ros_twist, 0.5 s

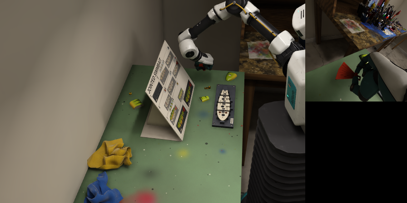R 336 -530 67, 1 -21 -98, -96 -28 5, 2, tips 18 34 106, 19 57 108, 6 44 65, -10 41 58, -22 42 53. Base. Camera 660 1142 1226, -2 -78 -63, -100 7 -5

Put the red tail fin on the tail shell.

twist: {linear: {x: -0.119, y: 0.182, z: 0.012}, angular: {x: -0.01, y: 0.01, z: -0.78}}
gripper: {position: 0.000}
thumb: {thumb_x: 0.000, thumb_y: 0.000, thumb_z: 0.000}
index: {index_x: 0.000, index_y: 0.000, index_z: 0.000}
middle: {middle_x: 0.000, middle_y: 0.000, middle_z: 0.000}
ring: {ring_x: 0.000, ring_y: 0.000, ring_z: 0.000}
little: {little_x: 0.000, little_y: 0.000, little_z: 0.000}
cmd_vel: {linear: {x: 0.000, y: 0.000}, angular: {z: 0.000}}
